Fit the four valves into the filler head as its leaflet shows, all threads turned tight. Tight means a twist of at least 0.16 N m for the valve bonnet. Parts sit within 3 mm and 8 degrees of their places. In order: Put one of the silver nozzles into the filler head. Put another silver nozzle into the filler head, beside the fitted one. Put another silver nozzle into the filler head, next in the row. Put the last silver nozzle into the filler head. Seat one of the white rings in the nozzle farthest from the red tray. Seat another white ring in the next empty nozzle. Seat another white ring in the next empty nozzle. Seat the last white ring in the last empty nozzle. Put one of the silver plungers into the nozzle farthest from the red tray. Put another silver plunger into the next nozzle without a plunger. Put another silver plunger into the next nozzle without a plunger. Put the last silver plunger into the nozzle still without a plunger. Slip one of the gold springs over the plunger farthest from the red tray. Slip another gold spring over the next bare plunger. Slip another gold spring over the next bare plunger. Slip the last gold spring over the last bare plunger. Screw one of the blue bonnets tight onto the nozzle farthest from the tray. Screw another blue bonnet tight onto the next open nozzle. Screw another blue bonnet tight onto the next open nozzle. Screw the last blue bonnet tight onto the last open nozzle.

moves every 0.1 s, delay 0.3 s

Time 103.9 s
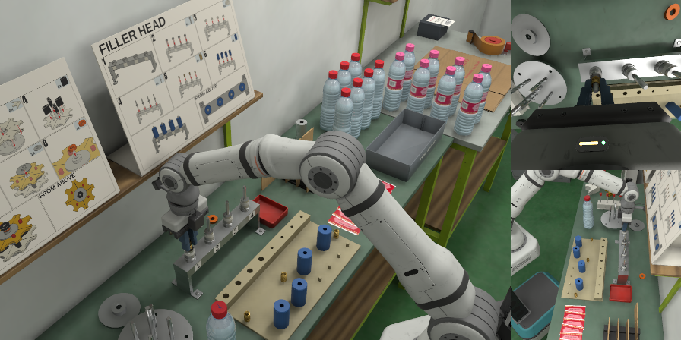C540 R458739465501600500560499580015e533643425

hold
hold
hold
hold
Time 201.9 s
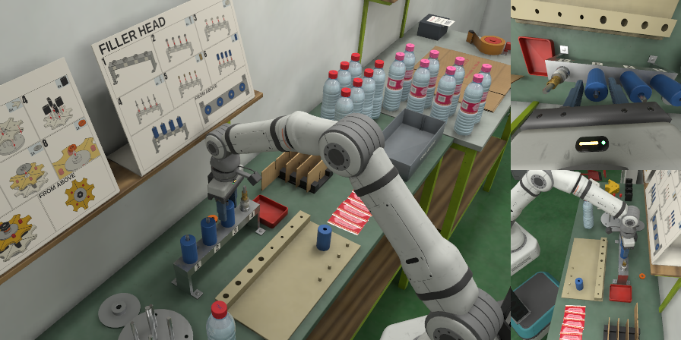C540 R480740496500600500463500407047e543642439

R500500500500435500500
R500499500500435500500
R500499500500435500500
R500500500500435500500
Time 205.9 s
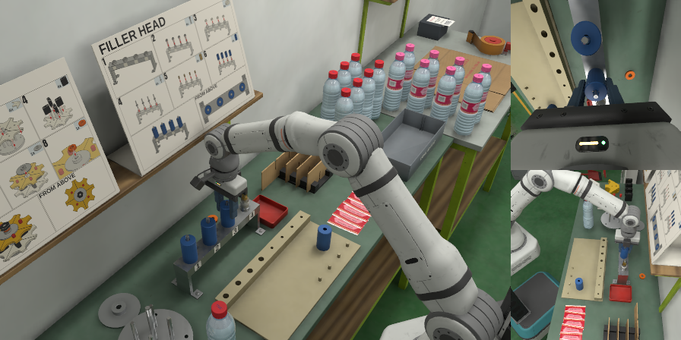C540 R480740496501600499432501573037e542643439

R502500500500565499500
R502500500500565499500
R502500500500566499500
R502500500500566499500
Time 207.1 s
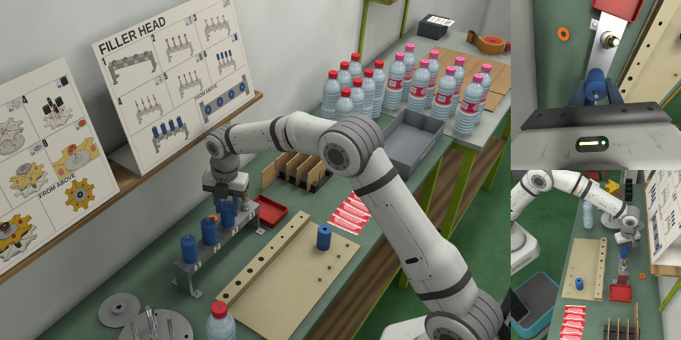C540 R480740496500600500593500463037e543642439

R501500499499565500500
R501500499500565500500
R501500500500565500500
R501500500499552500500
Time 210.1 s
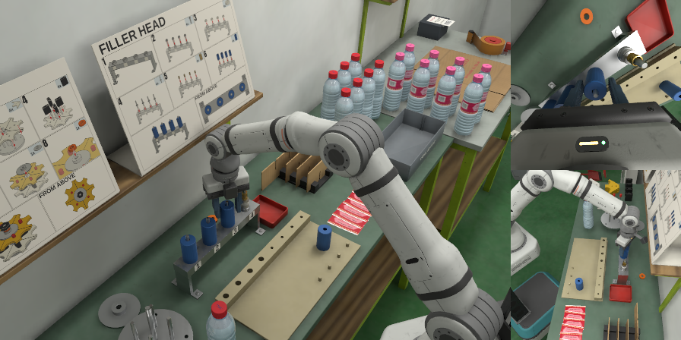C540 R480740496501600500589500546047e543643439

R500500500500435500500
R501499500500435500500
R500499500500436500500
R500500500500436500500
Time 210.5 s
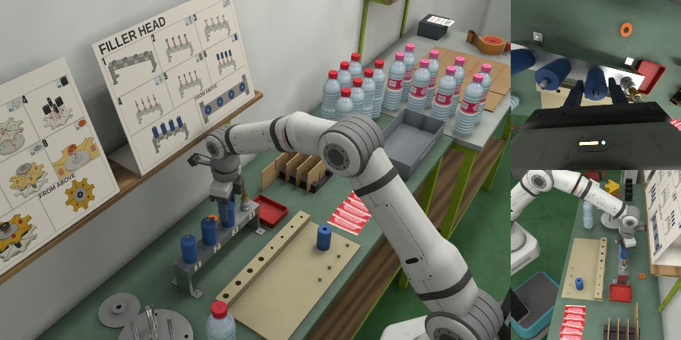C540 R480741496500600500519500598047e543643439

R500500500500435500500
R500500500500435500500
R500500500500435500500
R500500500500435500500
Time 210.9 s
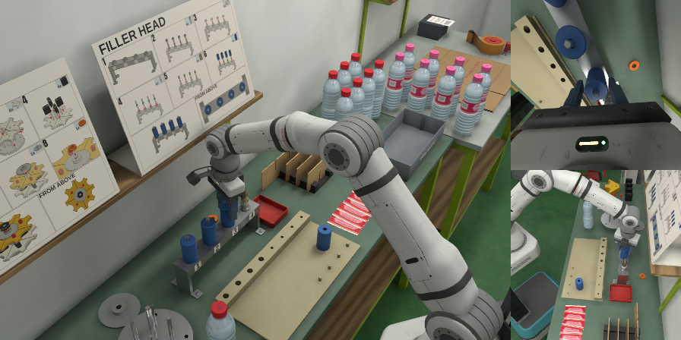C540 R480740496500600499435501576047e543643439

R500500500500435500500
R500500500500435500500
R500500500500449500500
R500499500500472500500
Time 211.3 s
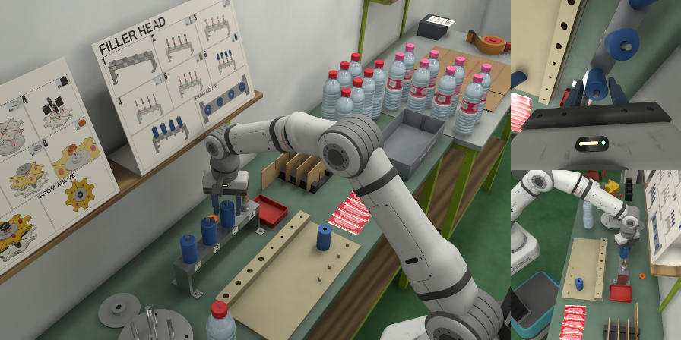C540 R480740496501600499400501497047e542643439

R501499500500492500460
R501500500500499500460
R500500500500501500460
hold
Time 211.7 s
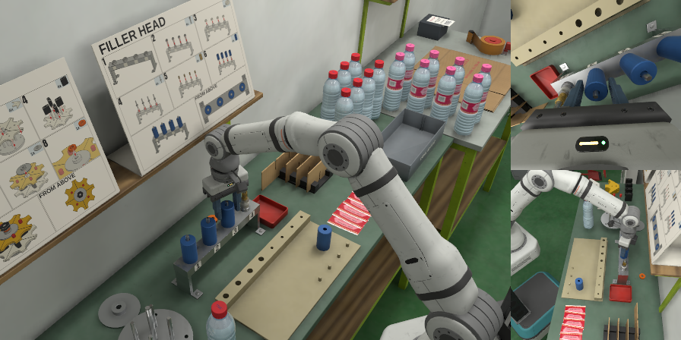C540 R480740496501600500419501442047e542643439

R500500500500500500462
R501500501
R501500501500513500500
R501500501500537500500
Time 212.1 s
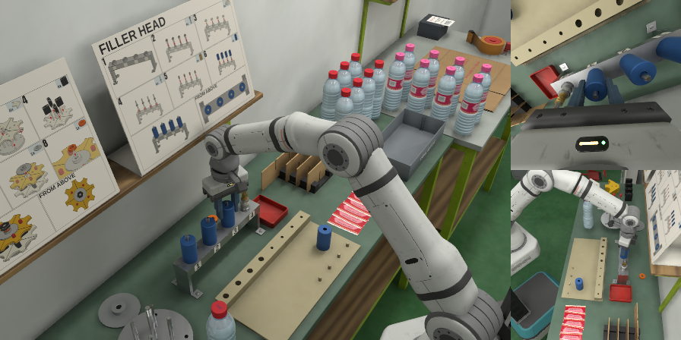C540 R480740496501600499418500443037e542643439

R501500501500557500500
R501500501500565500500
R501500501500566500500
R501500501501566500500
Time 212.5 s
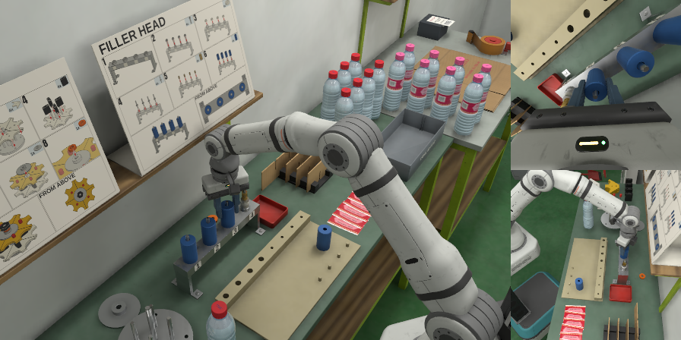C540 R480740496501600499405501470037e542643439

R502500501501565500500
R502500501500565500500
R502500501500566500500
R502500501500566499500
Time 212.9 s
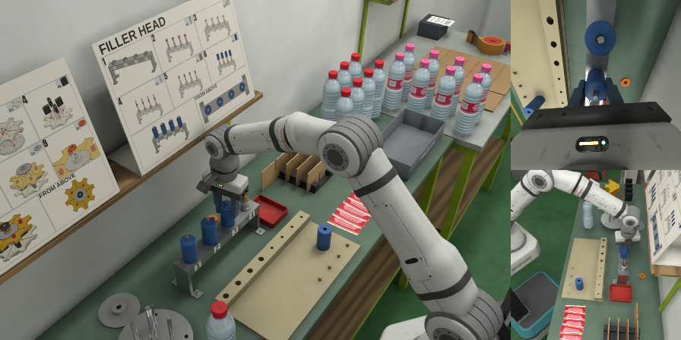C540 R480741496500600499417501556037e542643439

R502500500500566499500
R503500500500566499500
R503500500500566499500
R503500500500565499500
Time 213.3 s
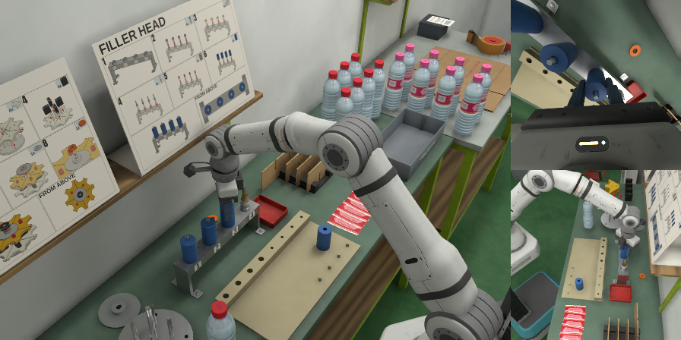C540 R480741496500600499492501600037e542643439

R503500499500565499500
R502500499500566499500
R502500499500566499500
R502500499500566499500
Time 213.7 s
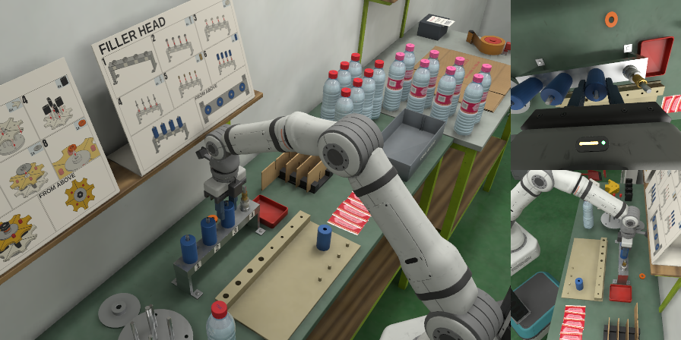C540 R480741496500600500573500569037e543643439

R502500499499565500500
R502500499499565500500
R501500499499566500500
R501500499499566500500
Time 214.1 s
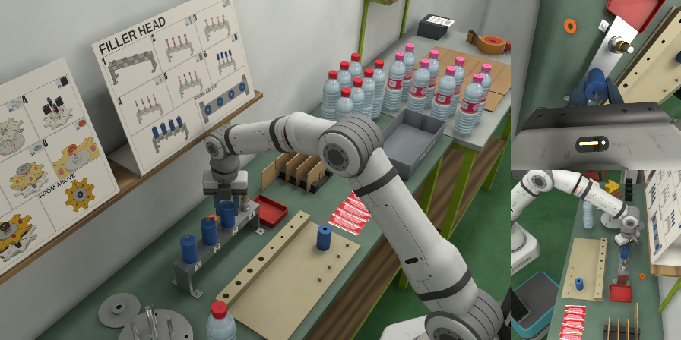C540 R480741496500600500599500486037e542643439

R501500499499566500500
R501500499500565500500
R500500499500565500500
R500500499500565500500
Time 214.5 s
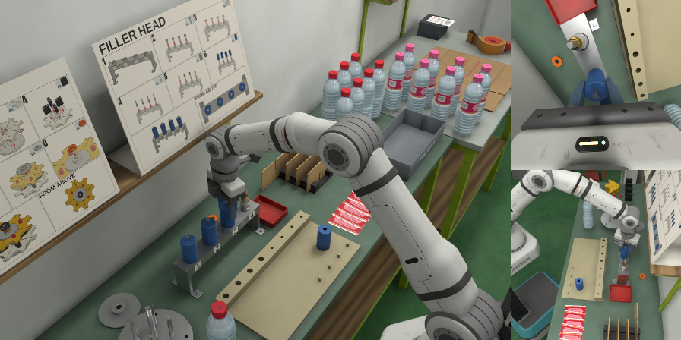C540 R480741496501600500550500414037e542643439

R500500500500551500500
R500500500500527500500
hold
R500500500500501500500
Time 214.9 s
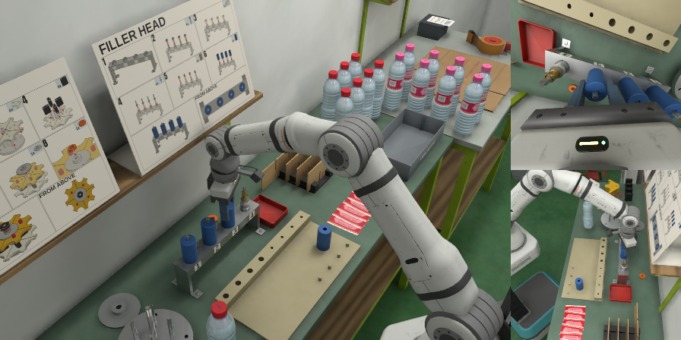C540 R480741496501600500465500406037e542643439

hold
R500500500500500500510
hold
hold
hold
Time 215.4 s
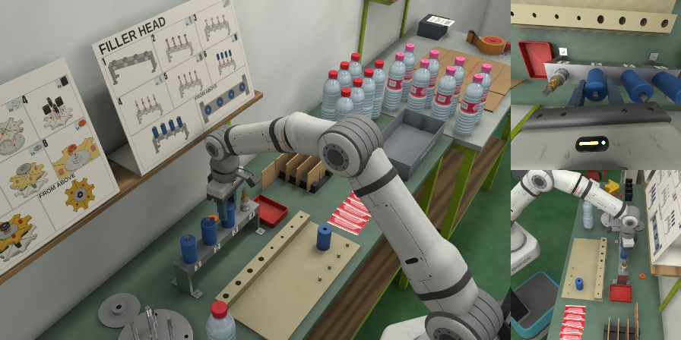C540 R480741496501600500452500412037e542643439

R501499500500496500500
R501499500500475500500
R500500500500452500500
R500500500500439500500
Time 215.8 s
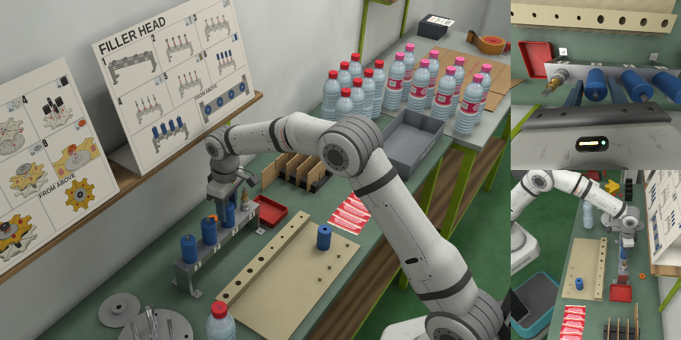C540 R480741496501600500452500412047e542643439

R500500500499436500500
R500500500499435500500
R500500500500435500500
R500500500500435500500
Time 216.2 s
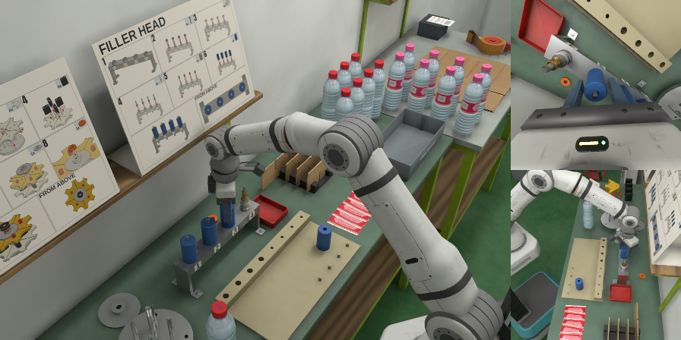C540 R480741496501600500515500401047e542643439

R500499500500435500500
R500500500499436500500
R500500500499436500500
R500500500500435500500
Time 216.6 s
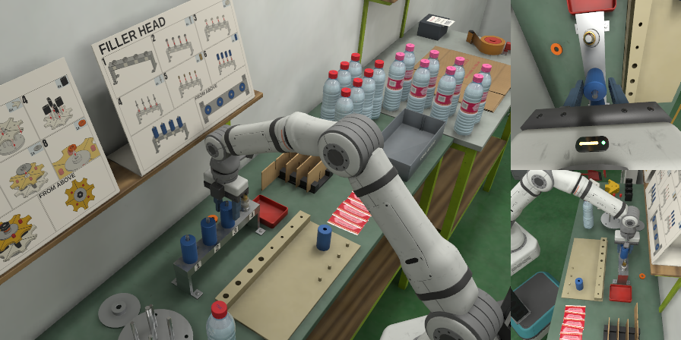C540 R480741496501600500587499450047e542643439

R500500500500435500500
R500500500500435500500
R500500500500435500500
R500499500500435500500
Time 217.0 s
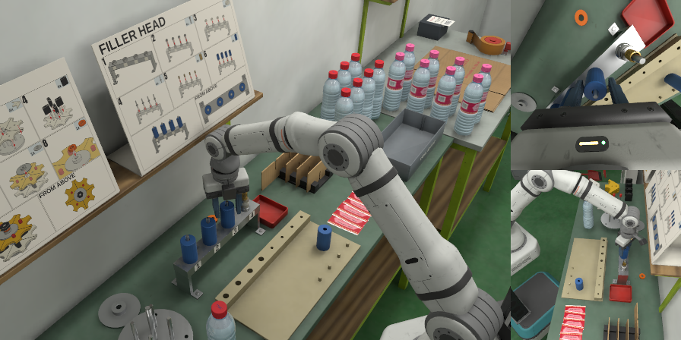C540 R480741496501600500593499537047e542643439

R501499500500436500500
R500500500500436500500
R500500500500435500500
R500500500500435500500
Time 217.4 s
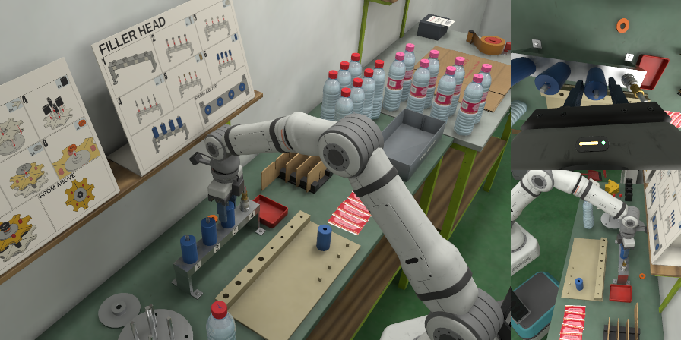C540 R480741496501600500530500596047e542643439

R500500500500435500500
R500500500500436500500
R500500500500436500500
R500500500500435500500
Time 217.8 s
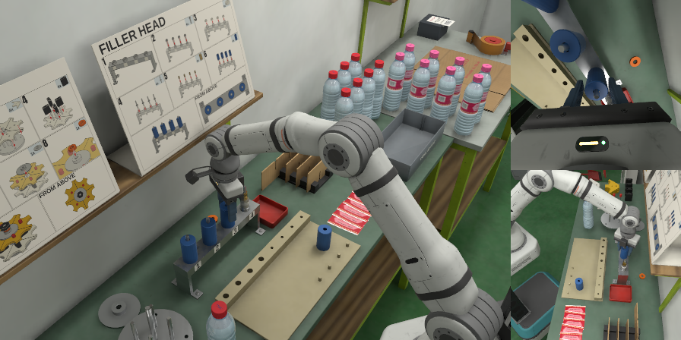C540 R480741496501600500444501583047e542643439

R500500500500435500500
R500500500500435500500
R500499500500439500500
R501499500500460500500
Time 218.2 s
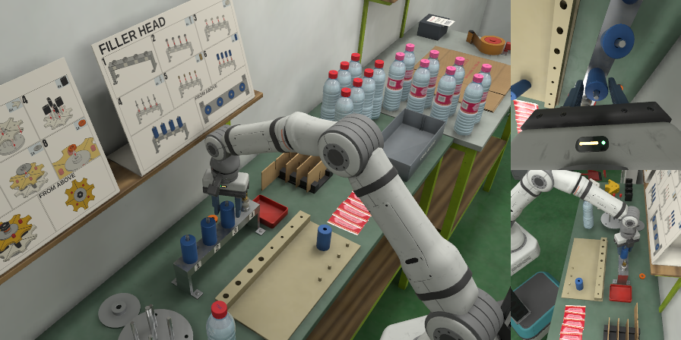C540 R480741496501600500400501508047e542643439

R500499500500484500460
R500500500500497500460
R500500500500500500460
R500500500500500500460
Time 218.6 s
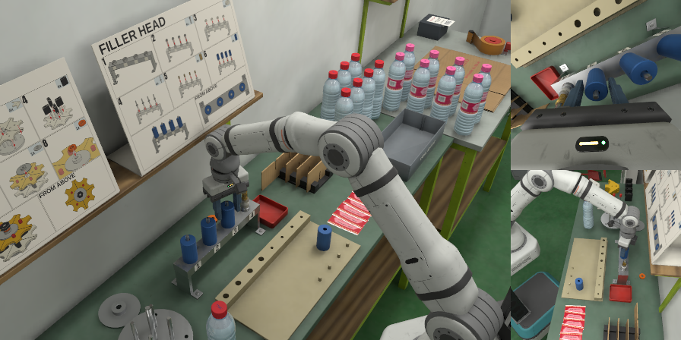C540 R480741496501600500418500443047e542643439

R501500500500501500462
hold
R501500500500504500500
R501500500500524500500
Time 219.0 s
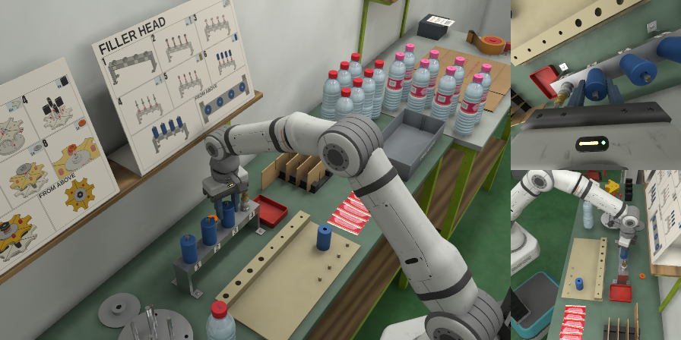C540 R480741496501600500418500442037e542643439

R501500500500547500500
R501500501500561500500
R501500501500564500500
R501500501500564500500
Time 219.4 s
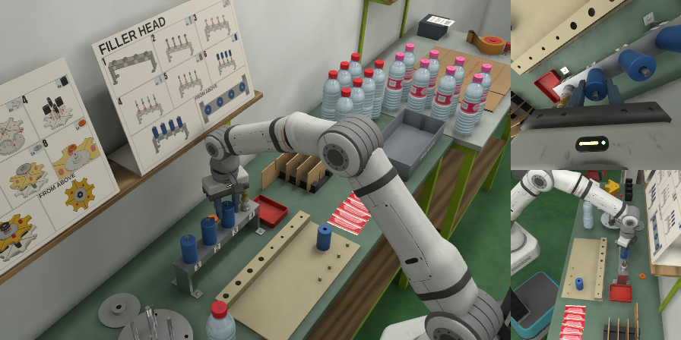C540 R480741496501600500408500461037e542643439

R501500501500564500500
R502500501500564500500
R502500501500565500500
R502500500500565500500
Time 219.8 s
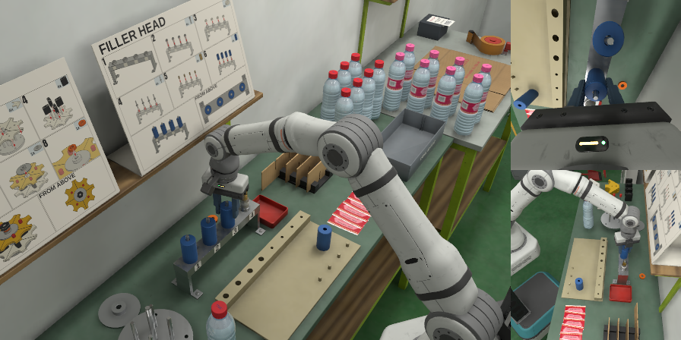C540 R480741496501600499406501535037e542643439

R502500500500564500500
R502500500500564500500
R502500500500564499500
R502500500500564499500
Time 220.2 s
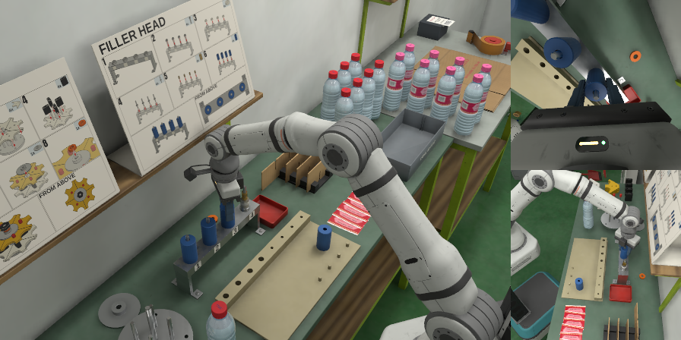C540 R480741496500600499478501597037e542643439

R502500500500564499500
R502500499500565500500
R502500499500565500500
R502500499500564499500
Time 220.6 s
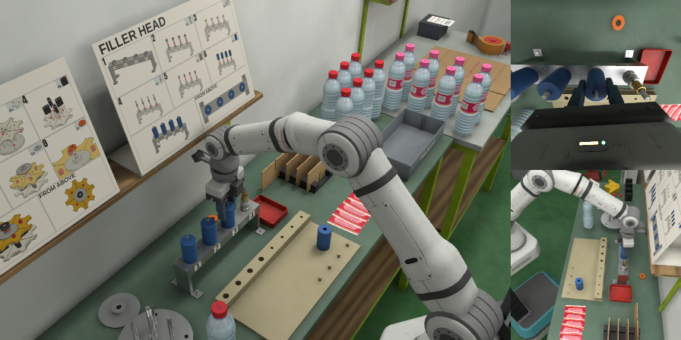C540 R480741496500600499560500580037e542643439

R502500499500563499500
R502500499500556500500
R502500499500548500500
R501500499500544499500
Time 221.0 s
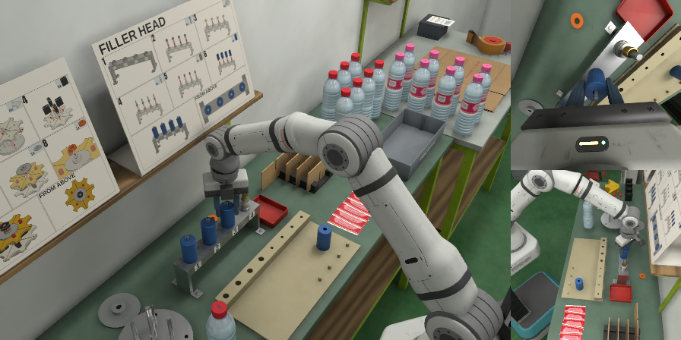C540 R480741496500600500600500504037e542643439

R501500500500544500500
R501500500500544500500
R502500500500543500500
R501500499500529500500
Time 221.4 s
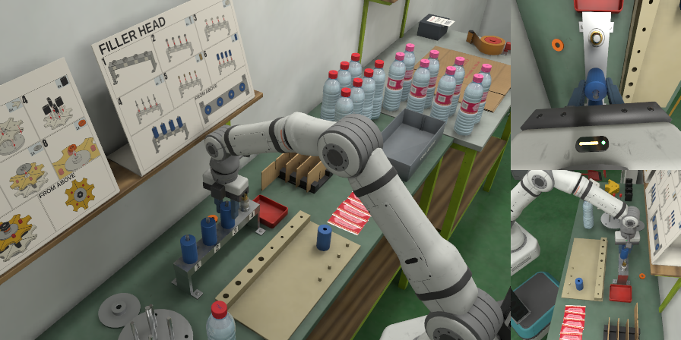C540 R480741496501600500582499443038e542643439

hold
hold
R500500499500503500500
hold
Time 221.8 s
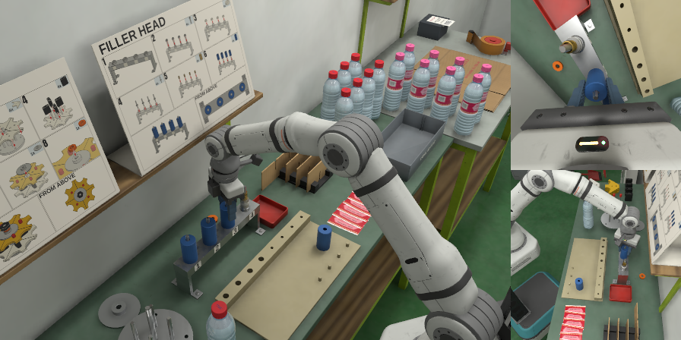C540 R480741496501600500549499413037e542643439

hold
R500500499500503500516
hold
hold
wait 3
